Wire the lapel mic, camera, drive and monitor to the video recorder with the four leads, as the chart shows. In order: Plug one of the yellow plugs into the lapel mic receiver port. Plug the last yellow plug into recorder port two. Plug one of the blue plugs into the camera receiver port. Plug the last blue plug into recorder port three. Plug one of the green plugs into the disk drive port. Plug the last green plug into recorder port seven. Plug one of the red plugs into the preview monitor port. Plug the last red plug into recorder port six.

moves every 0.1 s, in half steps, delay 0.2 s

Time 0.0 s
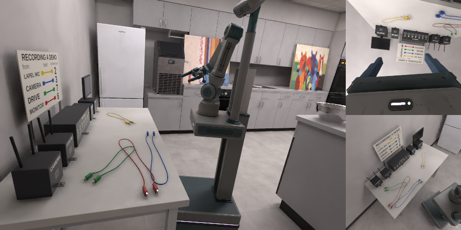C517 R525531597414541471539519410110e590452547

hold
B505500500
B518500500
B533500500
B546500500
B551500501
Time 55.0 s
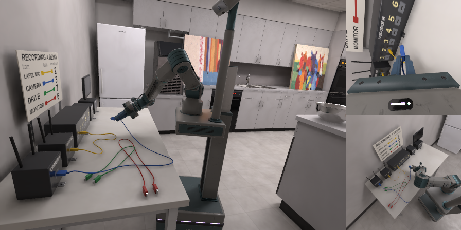C517 R420593505421552467531580552010e505501475

R468498507461466499500
R474498508460466498500
R475498509461466495500e406532586
R468504509464468493500e412526602
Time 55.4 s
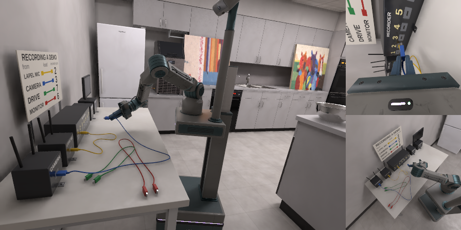C517 R411592505432536436518593533010e480510487

R454510507466470492500e420518611
R438522498476478492500e434520604
R428528490485486496500e453532574
R435526485493494497500e472536538
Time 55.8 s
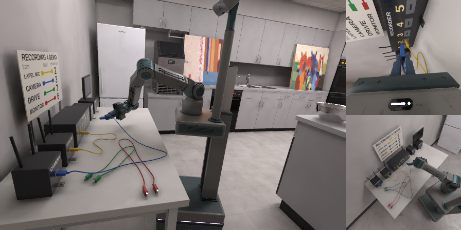C517 R404592506451518415517598511010e462515507

R451522487e486530514
R471512493e493518504
hold
R498500501500500500500
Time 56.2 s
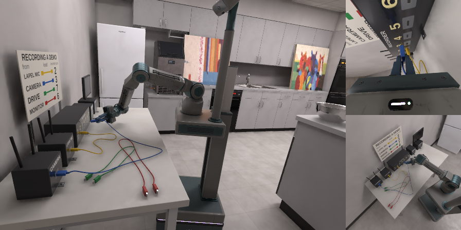C517 R391597504457513411518598505010e455521518

hold
R501502497
R506508479
R508512461497502499500
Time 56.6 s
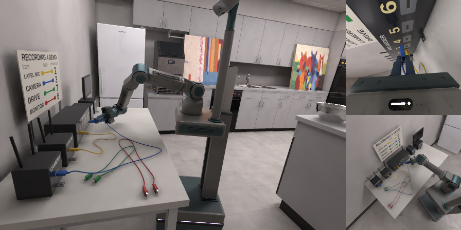C517 R390598504457513411519598505010e455522518

R508514451
R510516450
R509514453e510508472
R504512456497500499500e509510474
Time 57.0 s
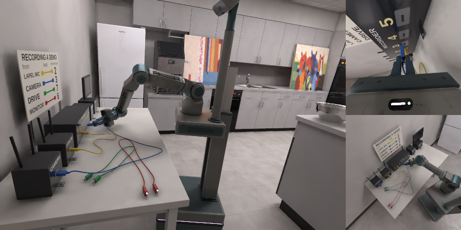C517 R391601496456512411519598504010e456523515

R493508468
R488506482
R491502494
hold
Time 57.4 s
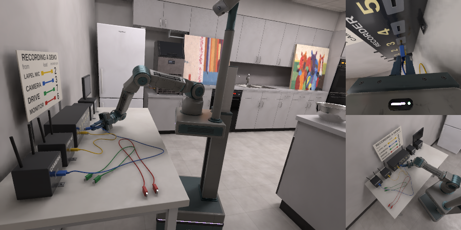C517 R391603488456511411519598503010e457524510

hold
R498500501500502500500
R497500502
R496500501
R493500500
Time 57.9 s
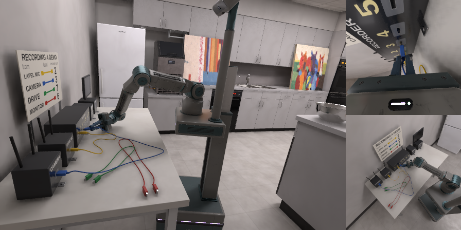C517 R390603487456511411519598502010e457525510

R492500498
R489502498
R489506498502502499500
R487510499505502497500
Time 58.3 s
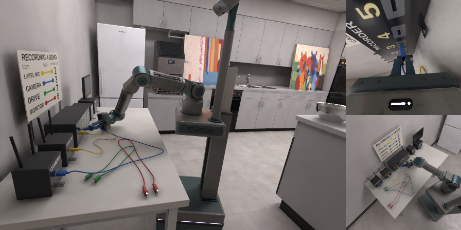C517 R389603487456511411519598502010e457525511

R486512497506502494500
R488512496506502494500
R488512496507502493500
R485512496
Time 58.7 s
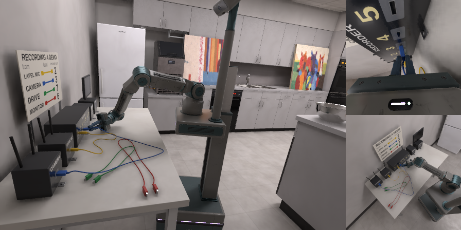C517 R388604487456512411520598504010e457526511

R484512494504502495500
R488512496
R486512497
R483512497
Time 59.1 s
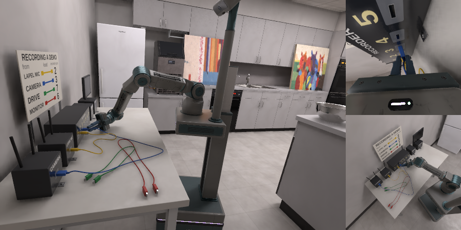C517 R387605487456515411522597506011e457526511

hold
R484512494504504495500
hold
hold
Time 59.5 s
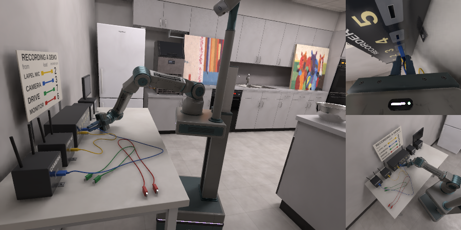C517 R387605487457515411522597506011e457526511

R492510498
R497506499
R501506502
R504504502
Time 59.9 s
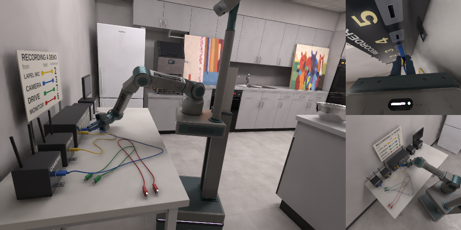C517 R387605487456515411522597506011e457526511

R505504504
hold
hold
R501504502
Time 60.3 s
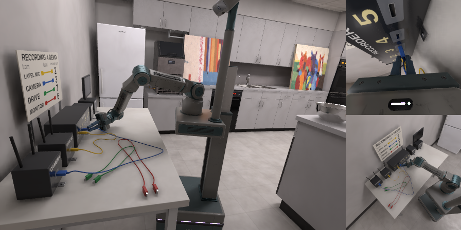C517 R387604487456516412523597506011e457524511

R498502501502500499510e501504494
R498500501501500502500
R498498501501500504514
R500496500499500503500
